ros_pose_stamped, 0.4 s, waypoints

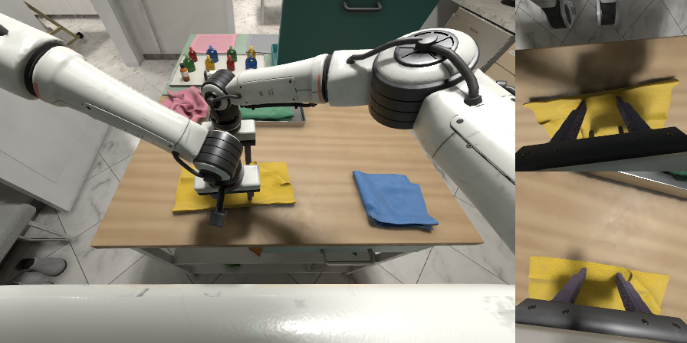R 489 70 835, 1 0 -100, 7 -100 0, 70. L 389 63 836, 24 2 -97, -7 100 0, 71. Base. Head 0 55. Camera 141 0 1310, 57 0 -82, 0 -100 0
right_pose: {position: {x: 0.4895, y: 0.0697, z: 0.8347}, orientation: {x: 0.999, y: 0.034, z: 0.003, w: 0.001}}
right_gripper: {position: 0.0698}
left_pose: {position: {x: 0.3886, y: 0.0626, z: 0.8365}, orientation: {x: -0.035, y: 0.992, z: 0.005, w: 0.123}}
left_gripper: {position: 0.0709}
base: {forward: 0.0000, left: 0.0000, turn_left: 0.000}
head: {pan: -0.001, tilt: 0.961}

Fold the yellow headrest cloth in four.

right_pose: {position: {x: 0.4895, y: 0.0698, z: 0.8316}, orientation: {x: 0.999, y: 0.034, z: 0.000, w: 0.001}}
right_gripper: {position: 0.0598}
left_pose: {position: {x: 0.3883, y: 0.0626, z: 0.8347}, orientation: {x: -0.035, y: 0.992, z: 0.005, w: 0.123}}
left_gripper: {position: 0.0609}
